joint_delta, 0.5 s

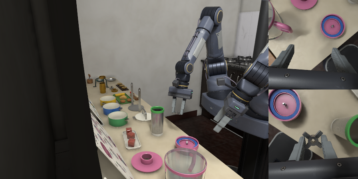R joints -53 42 -35 112 16 26 149, 437 -21 147, 22 15 -97, 67 -74 4, 33. L joints -25 12 -44 122 27 31 98, 424 243 205, 37 -31 -88, -65 -76 -1, 80. Torso joints 513. Base. Camera 939 783 572, -31 -90 -31, -94 33 -3

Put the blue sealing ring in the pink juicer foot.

R474697526275522669582493 L593397477474564612345500 B500500500
